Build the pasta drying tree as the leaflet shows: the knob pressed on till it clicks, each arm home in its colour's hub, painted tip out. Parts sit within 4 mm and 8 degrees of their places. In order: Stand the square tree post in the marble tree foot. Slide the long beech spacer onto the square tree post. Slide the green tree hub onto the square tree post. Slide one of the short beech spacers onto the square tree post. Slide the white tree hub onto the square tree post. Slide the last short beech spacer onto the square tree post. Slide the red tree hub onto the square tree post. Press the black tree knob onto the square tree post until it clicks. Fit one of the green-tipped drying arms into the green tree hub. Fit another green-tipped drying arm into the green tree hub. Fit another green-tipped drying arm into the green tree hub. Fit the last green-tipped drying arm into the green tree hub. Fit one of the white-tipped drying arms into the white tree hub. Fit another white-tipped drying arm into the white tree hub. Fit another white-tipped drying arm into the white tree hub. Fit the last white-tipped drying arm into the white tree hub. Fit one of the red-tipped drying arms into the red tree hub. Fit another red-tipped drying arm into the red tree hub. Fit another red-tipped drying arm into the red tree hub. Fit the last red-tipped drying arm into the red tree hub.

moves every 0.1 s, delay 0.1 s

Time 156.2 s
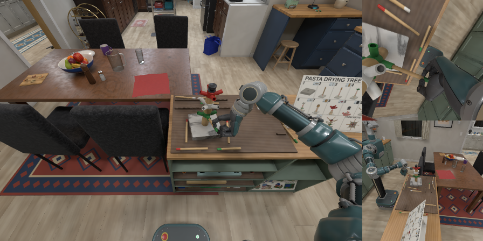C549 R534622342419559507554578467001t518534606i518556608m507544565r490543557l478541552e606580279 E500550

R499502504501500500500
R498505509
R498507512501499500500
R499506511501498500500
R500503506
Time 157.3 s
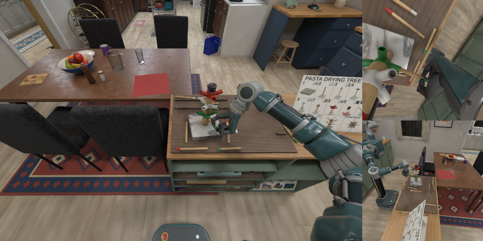C549 R534625347419558506554578469001t518534606i518556608m507544565r490543557l478541552e604582281 E500550

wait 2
Rt500502500i501497499
Rt501500500i500499500
Rt500499500i500501500
Rt500498499i500502499
Rt500497499i500502499
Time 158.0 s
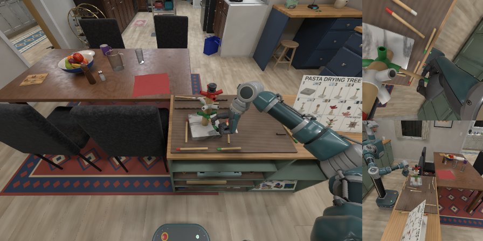C549 R534625347419558506554578469002t519533606i518557609m507544565r490543557l478541552e604582281 E500550

Rt500497500i500503500
R498499499t500494501i499508500m500499504r500500502l500499502
Rt499497501m500500506l501497503
Rm500500506r500497504l500499505
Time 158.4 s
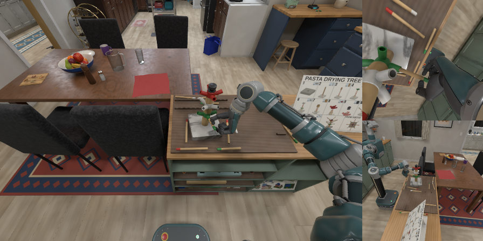C549 R534625347419558506554578469010t518528606i518563608m507544567r490543558l478540553e604582281 E500550

Rm499500505r500499503
R505494497500499499500m499500504l500500502
R515484492500498499500r500500502l500500502
R513476481502493496500r500500502
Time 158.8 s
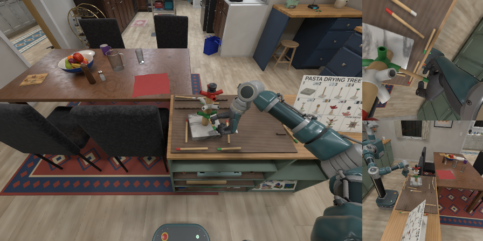C549 R536623346419559505555578469012t517528607i518566608m506544573r490541562l478539557e604581281 E500550

R496477465504486493500
R475481457505479489500r500500502l501500502
R463487458505475487500r500500502
R456490471505473486500e478496531
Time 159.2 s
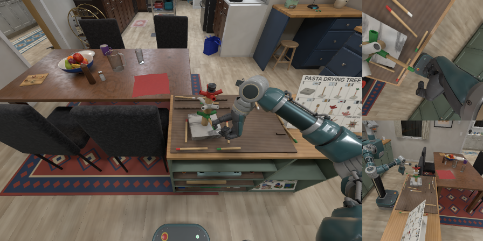C549 R533615333426567493568572486012t517528607i518566608m506544574r490541564l479539559e607577279 E500550

R451493486505473487500r500499501e468487543
R449494501506472486500r500499501e460474551
R450496511507472486500e452463552
R453498519507471486500e448458547
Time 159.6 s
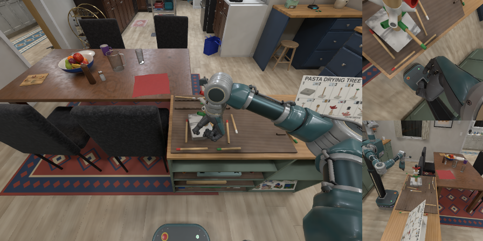C549 R515613328448581474579557520012t517528607i518566608m506544574r490540566l479539560e595572295 E500550

R457500525507471486500e446459539
R463505529507471485500e445470531
R470512532507472485500e448485523
R478520533507472486500e456494516
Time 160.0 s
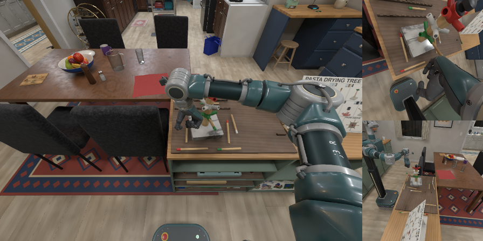C549 R501615338479592467574538556012t517528607i518566608m506544574r490540566l479539560e574557312 E500550

R488526533507471486500
R498531531508471486500
R506534529508472486500
R512537527508473486500
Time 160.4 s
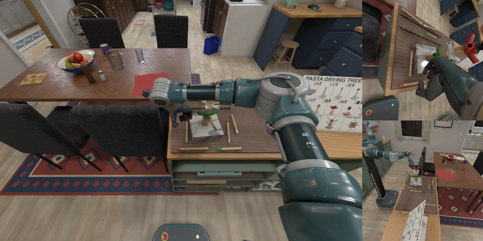C549 R499625352511596473551518584012t517528607i518566608m506544574r490540566l479539560e559555317 E500550

R516540526507473487500
R517543525506474488500
R517545525506477489500
R513544519505482491500
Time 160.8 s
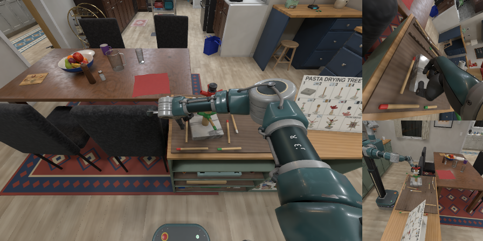C549 R506640364536593489519504598012t517528607i518566608m506544574r490540566l479539560e557560317 E500550

R508540511504489494500
R503529503502495498500
R501515499
hold
